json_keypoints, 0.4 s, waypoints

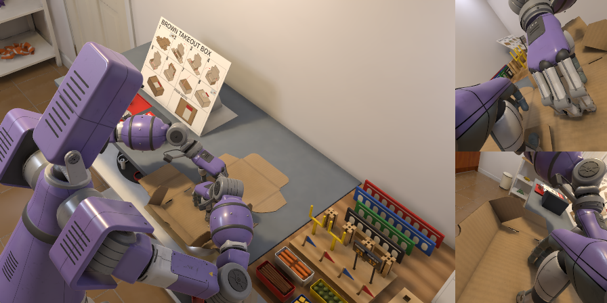R 431 -13 18, -7 5 -100, 18 98 3, 52, tips 15 13 124, 21 80 125, 4 80 125, -12 81 122. L 525 30 21, 10 -26 -96, -35 89 -28, 26, tips 16 -18 107, 16 -75 108, 6 -44 74, -10 -41 66. Base. Camera -172 -847 1272, 46 55 -69, 77 -63 1
{"right": {"points": [439.5, -18.1, 137.8, 424.7, -47.8, 17.1, 437.6, 22.8, 19.4], "thumb": [15.1, 13.5, 124.4], "index": [21.0, 80.3, 125.3], "middle": [4.3, 80.3, 125.0], "ring": [-12.1, 81.3, 121.9]}, "left": {"points": [512.5, 60.9, 136.3, 516.9, 50.3, 14.6, 533.1, 9.1, 27.5], "thumb": [16.0, -18.3, 106.8], "index": [16.2, -75.4, 108.0], "middle": [6.2, -43.5, 74.0], "ring": [-9.5, -40.5, 66.1]}, "base": [0.0, 0.0, 0.000]}

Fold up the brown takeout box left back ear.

{"right": {"points": [439.5, -20.8, 124.0, 425.6, -40.3, 3.0, 435.4, 15.4, 6.2], "thumb": [12.9, 17.8, 123.8], "index": [21.0, 79.9, 125.4], "ring": [-12.2, 81.2, 121.8]}, "left": {"points": [511.6, 76.6, 148.8, 517.8, 59.1, 28.0, 533.8, 18.7, 43.5], "thumb": [16.1, -18.7, 106.8], "index": [16.2, -75.5, 108.0], "middle": [6.2, -43.5, 73.9]}}
